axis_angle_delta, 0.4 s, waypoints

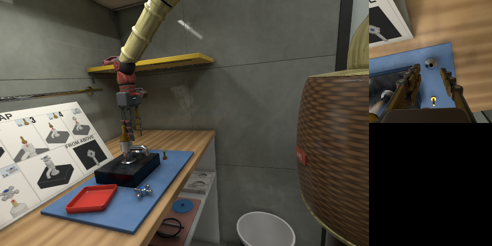R 764 -231 932, 1 0 -100, -27 -96 0, 47. Base. Camera 366 474 1131, 24 -95 -21, -97 -22 -9

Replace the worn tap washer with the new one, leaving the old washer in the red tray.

position: -0.8 2.4 10.1; rotation: 0.01 0.01 -1.00 26.2
base: 0.0 0.0 0.0
